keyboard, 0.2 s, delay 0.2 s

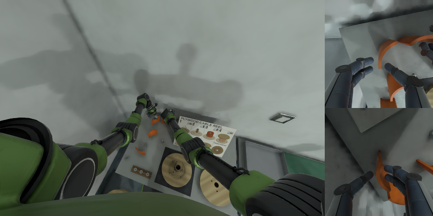R 52 938 497, -11 99 8, -59 0 -81, 24, tips 0 -21 145, 12 20 147, -12 20 147. L -88 909 505, 0 100 1, 83 0 -56, 24, tips 0 21 146, 12 -20 146, -12 -20 147. Base. Camera 1033, 0 83 56, 100 0 0

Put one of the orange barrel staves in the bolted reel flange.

R> d1 x1 thumb 0 2 0 index 0 -3 1 middle 0 -3 1
